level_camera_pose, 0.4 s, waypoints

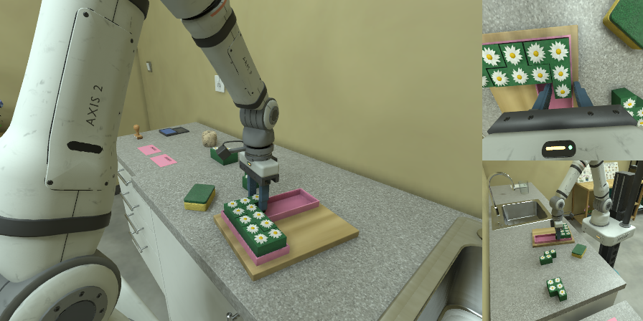R 38 350 550, 0 100 0, -45 0 89, 44. Camera 401, 0 40 92, 100 1 0
R509587388500600500455500589044

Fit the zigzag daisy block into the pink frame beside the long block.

R509580390500600500455500589044
